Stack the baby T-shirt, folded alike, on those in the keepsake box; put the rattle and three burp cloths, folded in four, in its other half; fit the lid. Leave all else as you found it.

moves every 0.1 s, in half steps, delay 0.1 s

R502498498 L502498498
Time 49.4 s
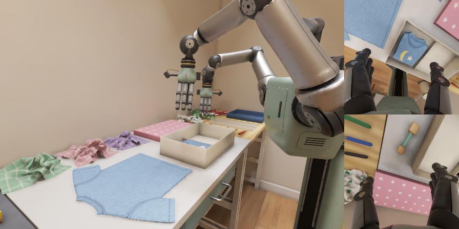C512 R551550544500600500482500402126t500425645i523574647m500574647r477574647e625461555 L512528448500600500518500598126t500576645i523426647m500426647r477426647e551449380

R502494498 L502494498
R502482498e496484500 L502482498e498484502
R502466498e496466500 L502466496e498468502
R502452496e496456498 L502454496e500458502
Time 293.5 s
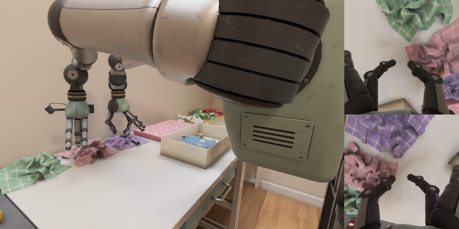C512 R443562455504600500600496502026t500477645i523602629m500520647r477602629e514468443 L416562415501600497464503593026t500522645i523398629m500479647r477398629e449477353

R490506497500496502500 L497508510
R482514498500492502500 L492514515500504500500
R478520500500492500500e467550463 L488520521
R502498498500500500500e495508493 L504498498500500500500
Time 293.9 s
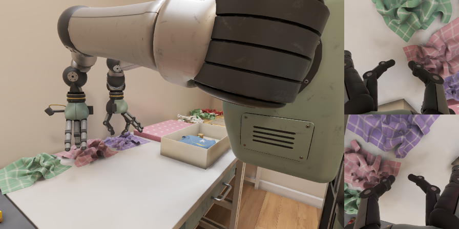C512 R440564455503600500600497505028t500476645i523602629m500522647r477602629e511471441 L414565417502600496466504594029t500524645i523398629m500478647r477398629e452480358

L511488487
R512488499
hold
hold
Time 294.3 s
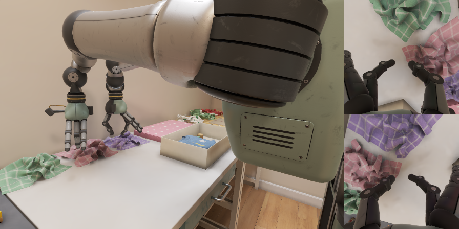C512 R440564455503600500600497505029t500476645i523602629m500522647r477602629e511471441 L414564417502600496466504594029t500524645i523398629m500477647r477398629e453481359

hold
R502500498 L505500494
R504502496 L505502494
R504504496 L505504494
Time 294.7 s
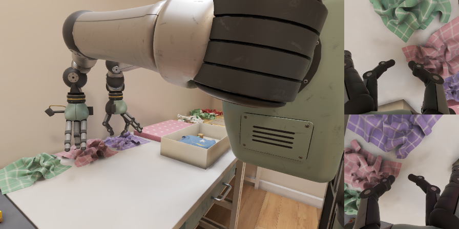C512 R440565455503600500600497505029t500476645i523602629m500522647r477602629e511471440 L414565417502600496466504594029t500524645i523398629m500477647r477398629e452481358

R504506498 L504506496
R502506500 L502506496
R502504500 L504506496
R504504498 L504506496
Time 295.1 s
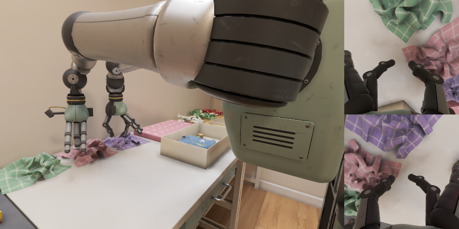C512 R440566455503600500600497505029t500476645i523602629m500522647r477602629e511472441 L414566417502600496466504594029t500524645i523398629m500477647r477398629e452482358

R504504498 L504504496
R504506498 L504504496
R504506498 L504506496
hold
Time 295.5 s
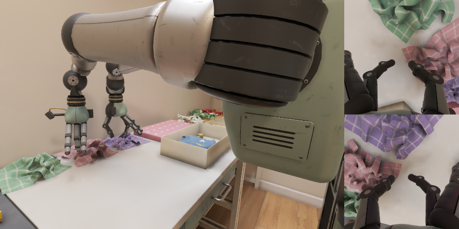C512 R440567455503600500600497505029t500476645i523602629m500522647r477602629e511473441 L414568417502600496466504594029t500524645i523398629m500477647r477398629e452482358

hold
hold
R504500498
R504502498 L504502496
R502504498 L504504496
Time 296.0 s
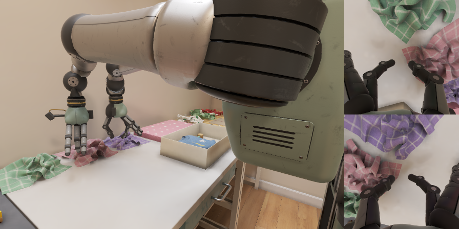C512 R440568455503600500600497505029t500476645i523602629m500522647r477602629e511473441 L414568417502600496466504594029t500524645i523398629m500477647r477398629e452483358

R502506498 L505506494
R504506498 L503506494
R504504498 L502506496
R504502498 L504504498
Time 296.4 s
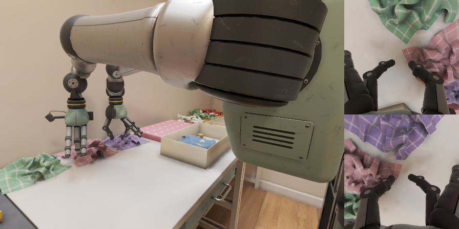C512 R440570455503600500600497505029t500476645i523602629m500522647r477602629e511474441 L414570417502600496466504594029t500524645i523398629m500477647r477398629e452483358

R504502498
hold
hold
hold
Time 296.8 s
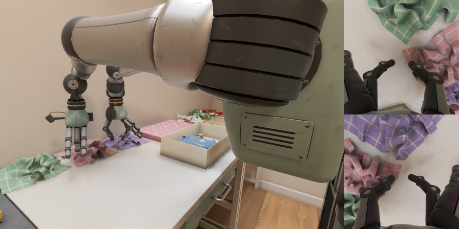C512 R440570455503600500600497505029t500476645i523602629m500522647r477602629e511475441 L414570417502600496466504594029t500524645i523398629m500477647r477398629e452484358

L505500494
R502502498 L505504494
R502504498 L504506496
R504506498 L504506496
R504506500 L504506496
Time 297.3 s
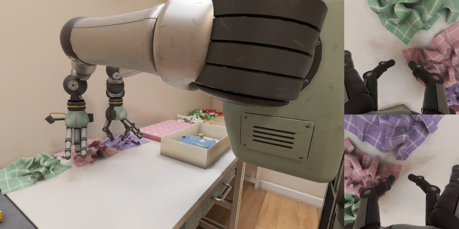C512 R440571455503600500600497505029t500476645i523602629m500522647r477602629e511475441 L414571417502600496466504594029t500524645i523398629m500477647r477398629e452484358

R504506498 L504506496
hold
hold
Rt500501500m500499500 L502498496m500501500
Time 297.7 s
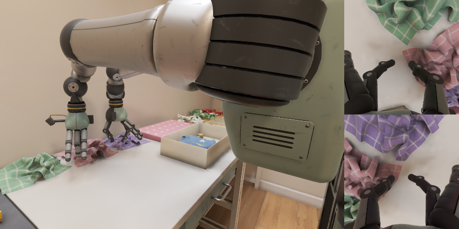C512 R440572455503600500600497505029t500476645i523602629m500522647r477602629e511476441 L414573417502600496466504594029t500524645i523398629m500477647r477398629e451485358

Rt500504500m500496500 Lt500496500m500504500
Rt500506500m500495500 Lt500495500m500506500
Rm500495500
Rt500505500m500495500 Lt500495500m500506500
Rt500505500m500495500 Lt500495500m500506500
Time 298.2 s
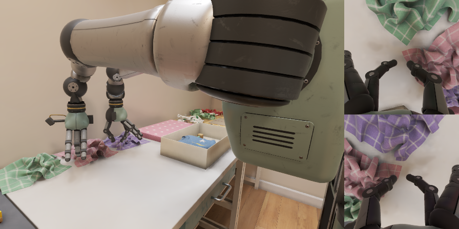C512 R440572455503600500600497505019t500481645i523602629m500517647r477602629e511476441 L414573417502600496466504594020t500520645i523398629m500483647r477398629e452485358

Rt500505500m500494500 Lt500495500m500506500
Rt500505500m500494500 Lt500495500m500506500
Rt500505500m500494500 Lt500495500m500506500
Rt500505500m500494500 Lt500495500m500506499
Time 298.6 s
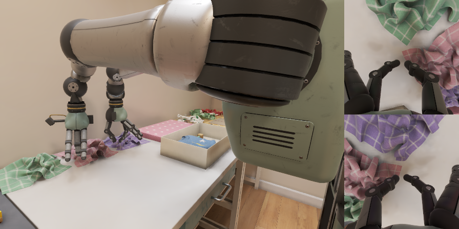C512 R440572455503600500600497505007t500487645i523602629m500511647r477602629e511476441 L414573417502600496466504594007t500514645i523398629m500490647r477398629e452485358

R504500500t500505500m500494500 Lt500495500m500505499
R504502500t500505500 L504502496t500495500
R502504498t500503499m500495498 L504504496t500495500m500502500
R502506498t500508496i500497503m500487494r500497503 L504506496t500499499m500503499
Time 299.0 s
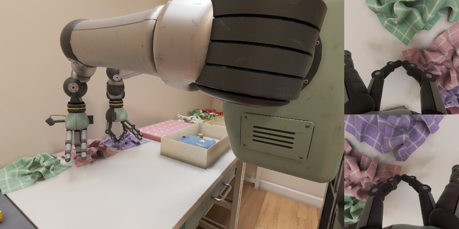C512 R440573455503600500600497505000t500491645i523602629m500506648r477602629e511476441 L414573417502600496466504594000t500510645i523398629m500494647r477398629e452485358

R504506498t500504498i500495504m500493497r500494505 L502504496t500494497i500503503m500511495r500503502
R504504498i500494505 L504504496t500497498i500505505m500507497r500506505
R504504498i500494505 L504504496t500497499i500506505r500506505
R504504498i500495504r500496503 L504506496i500505504r500505504
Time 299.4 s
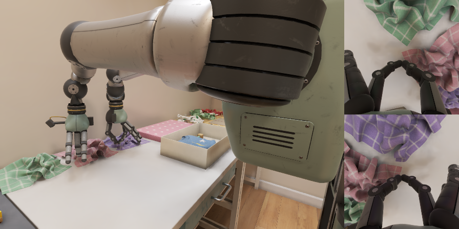C512 R440574455503600500600497505000t500492645i523597633m500505647r477597634e510477441 L414575417502600496466504594000t500509645i523400632m500495646r477401632e452486358

R504504498i500494504r500496503 L504506496r500506504
R502506498i500496502m500495498 L504506496i500504502r500505504
R502506498i500498502r500497502 L505506494i500504502m500505498
R504504498t500503498 L505506494i500504503
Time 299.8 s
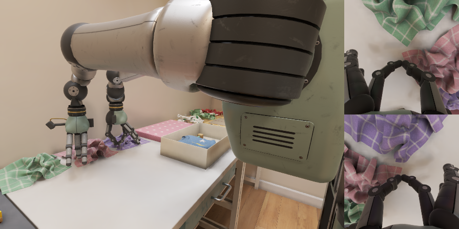C512 R440576455503600500600497505000t500492645i523591638m500505647r477593637e510478441 L414576417502600496466504594000t500509645i523406636m500495646r477407637e452487358

R504504498 L502504496t500497499r500501500
R504506498i500502498r500499501 L502504498r500499499
R504506498t500503499i500504497 L504504496m500504498r500500499
R504504498i500503497 L504504496r500501500
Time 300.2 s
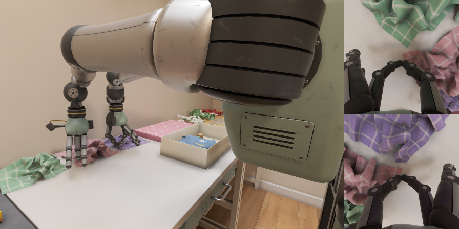C512 R440577455503600500600497505000t500491645i523592638m500505647r477592638e510479441 L414578417502600496466504594000t500509645i523409638m500495646r477408638e452488358

R504504498t500502499i500500499r500501499 L504504496r500501501
R504504498 L504504496t500498498
Ri500497502m500496498r500501499
Rr500499500 Lt500498499
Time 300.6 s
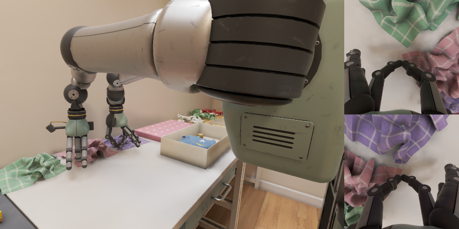C512 R441579455503600500600497505000t500491645i523593636m500505647r477592637e510480442 L414579417502600496466504594000t500509645i523409638m500495646r477409638e451489358

hold
Rm500496498
R506498499 L507498495 B501500500
R511498495 L511498493 B503500500
R517498492 L515498491 B507500501
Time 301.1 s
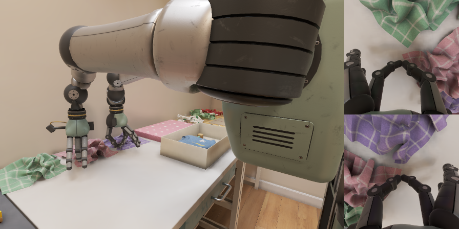C512 R441579455503600500600497505000t500491645i523591638m500505647r477591638e510479442 L415579416502600496466504594000t500510645i523409638m500495646r477409638e451488358

R521500490 L519500488 B510500501
R523500490 L523500486 B512500501
R527500487 L525500486 B513500502
R529498487 L527496487500502500500t500498499 B513501502
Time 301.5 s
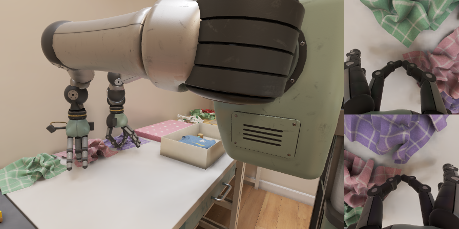C512 R441579455503600500600497505000t500491645i523591638m500505647r477591638e509476450 L415579416502600497465504594000t500510645i523409638m500495646r477409638e442487354

R527498487500502500500 L525498486 B512501501
R523498488 L521498486 B511500501
R519498492m500497498 L517498490 B509500501
R513498495 L513498495 B506500501
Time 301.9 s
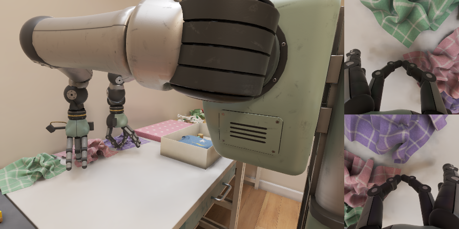C512 R441579455503600500600497505000t500491645i523591638m500505647r477591638e508474457 L415579416502600497466504594000t500510644i523409638m500495646r477409638e435486351

L508498497
hold
Rt500502499
hold
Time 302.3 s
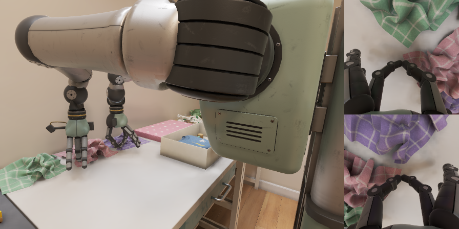C512 R441578455503600500600497505000t500491644i523591638m500506646r477591638e508474457 L415579416502600497466504594000t500510644i523409638m500495646r477409638e434486351

hold
R500498500t500501499 L500498502m500503499
R498494500500498500500t500497500i500503498m500502500r500503498 L500494504t500503500i500497498m500498500r500497498
R496492498500496500500t500488500i500508494m500512501r500507495 L498492504502502500500t500510500i500492494m500488500r500492494e509488513
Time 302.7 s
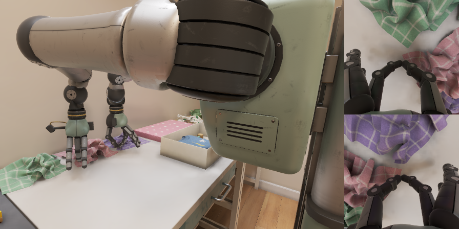C512 R440578455503600500600497505000t500491644i523591638m500505646r477591638e507474457 L414579417502600496466504594000t500510644i523409638m500495646r477409638e435486352

R494492497500496500500t500484500i500510492m500519501r500511492 L495492508t500515500i500490492m500482500r500489491e511482515
R490494499500494502500t500486500i500509493r500509493e491516493 L495492510500504502500i500491493
R488494499500494502500m500509500e489518491 L495492510500504502500
R488498499500494500500t500496500e485516485 L493494511
